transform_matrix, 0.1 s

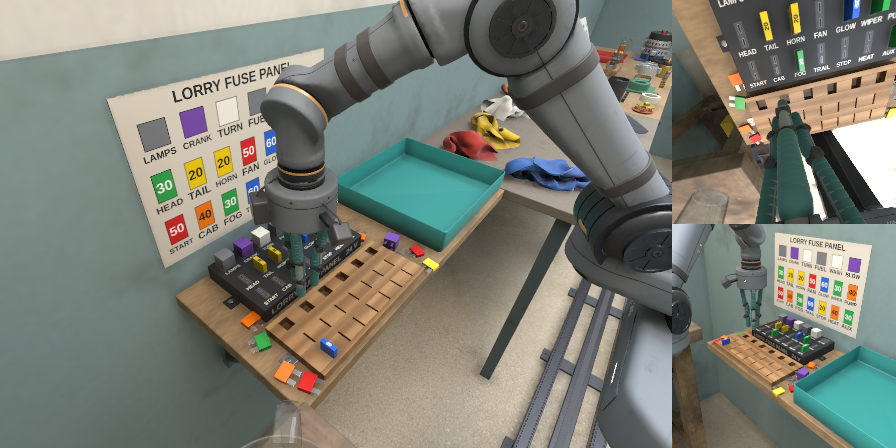R 578 214 86, 0 0 -100, 51 -86 0, 21. Base. Camera 265 519 542, 50 -62 -61, -76 -65 3
matrix: 0.859 0.512 0.001 0.578 0.512 -0.859 0.004 0.214 0.003 -0.003 -1.000 0.086; gripper: 0.021
base: 0.000 0.000 0.000

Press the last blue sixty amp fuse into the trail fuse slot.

matrix: 0.855 0.519 -0.011 0.531 0.519 -0.855 0.007 0.236 -0.006 -0.012 -1.000 0.084
